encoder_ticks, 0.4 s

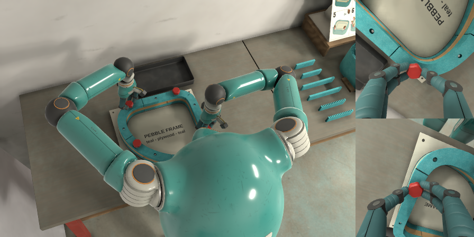R joints 69 46 -60 136 -103 102 167, 282 -101 100, 0 0 -100, -39 92 0, 22, tips 0 -20 145, 12 19 147, -12 20 146. L joints 95 55 -88 95 -86 74 -168, 492 164 100, 0 0 -100, -68 73 0, 22, tips 0 20 145, 12 -18 146, -12 -19 147. Torso joints 474. Base. Camera -313 289 1325, 47 -20 -86, -33 -94 4
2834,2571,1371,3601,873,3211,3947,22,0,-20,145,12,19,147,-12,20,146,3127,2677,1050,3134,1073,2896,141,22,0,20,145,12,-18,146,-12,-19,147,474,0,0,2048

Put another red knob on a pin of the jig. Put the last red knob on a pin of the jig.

2838,2572,1369,3602,874,3210,3918,22,0,-21,145,12,20,147,-12,22,146,3128,2678,1051,3132,1075,2898,171,22,0,22,145,12,-20,146,-12,-20,147,474,0,0,2048
